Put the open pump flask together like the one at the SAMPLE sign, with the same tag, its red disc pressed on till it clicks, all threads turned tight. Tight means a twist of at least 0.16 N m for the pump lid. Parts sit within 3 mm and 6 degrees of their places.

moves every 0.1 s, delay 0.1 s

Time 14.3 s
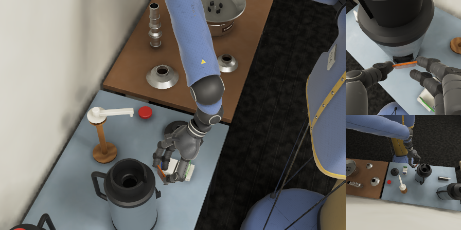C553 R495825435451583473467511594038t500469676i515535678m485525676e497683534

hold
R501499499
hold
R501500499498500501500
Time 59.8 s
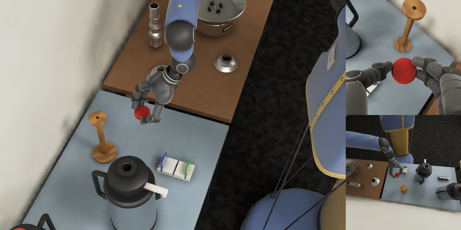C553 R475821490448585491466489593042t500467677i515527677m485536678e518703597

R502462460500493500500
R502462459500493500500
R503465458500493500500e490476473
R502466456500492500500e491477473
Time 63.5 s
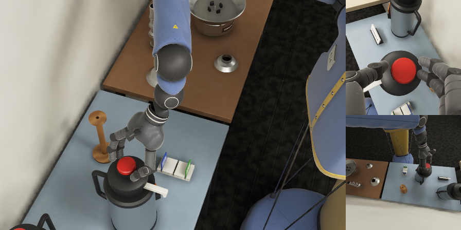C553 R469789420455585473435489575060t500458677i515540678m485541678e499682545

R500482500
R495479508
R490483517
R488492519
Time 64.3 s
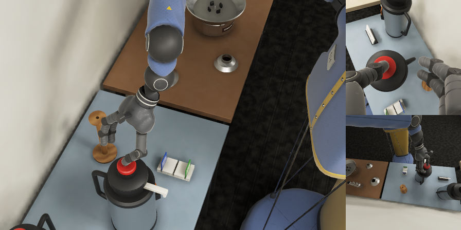C553 R463784429455585472435490575059t500459676i515540678m485541678e502680555

R501515499
R500518500t500497501
R500521501t500495502
R500521501t500494502
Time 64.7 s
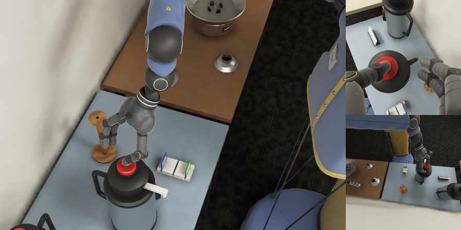C553 R464785428456584469435493575056t500462675i515540678m485541678e502684557

Rt500493503
Rt500492504
Rt500491504
R500518500
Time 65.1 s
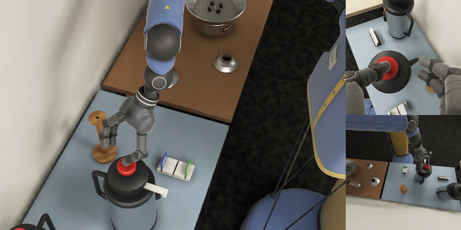C553 R464785428457584468435496576056t500462674i515540678m485541678e502685559

R501512499t500490504
R501502498t500485504i500504500m500504500
R502486497t500475502i500513500m500512500e501477483
R506471496t500474501i500512500
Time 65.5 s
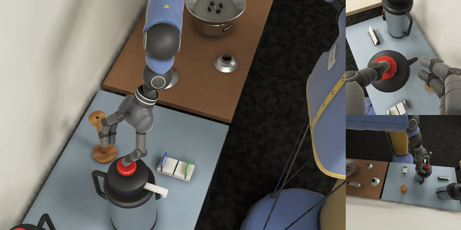C553 R463784429457585470435494575065t500455678i515542678m485543678e503684559

R517464503t500490499
R529469512t500504499
R535480520t500509499
R538489522
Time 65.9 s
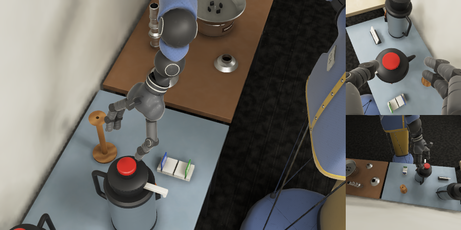C553 R472771432455585472435490575090t500440677i515552678m485552678e506672559

R537493520
R533494517e510489515
R526496512t500501500
R518497508
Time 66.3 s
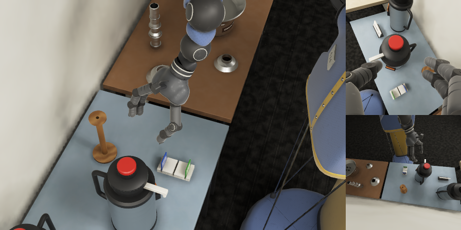C553 R487768441454584472435490575085t500445677i515553678m485553678e511667566

R509498503
hold
hold
hold
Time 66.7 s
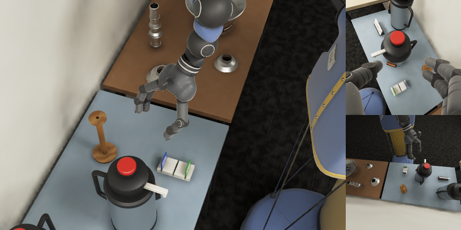C553 R490767443455585472435490575085t500445677i515553678m485553678e512665568

hold
hold
R502500498
hold
hold
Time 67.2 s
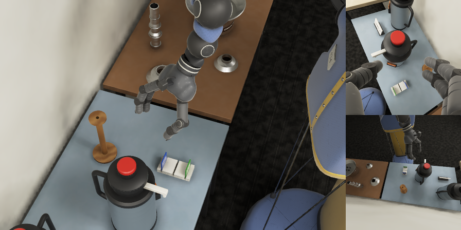C553 R490768443455585472435490575085t500445677i515553678m485553678e512665568

hold
R502499499
hold
R501499499
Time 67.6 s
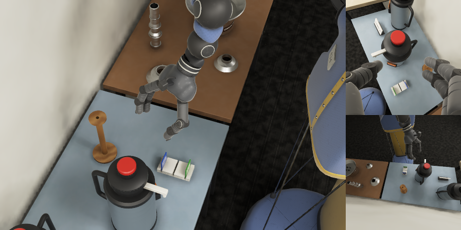C553 R490768443455585472435490575085t500445677i515553678m485553678e512665567

hold
hold
hold
hold
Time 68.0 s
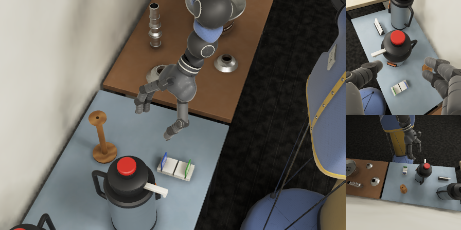C553 R490768443455585472435490575085t500445677i515553678m485553678e512665568

done
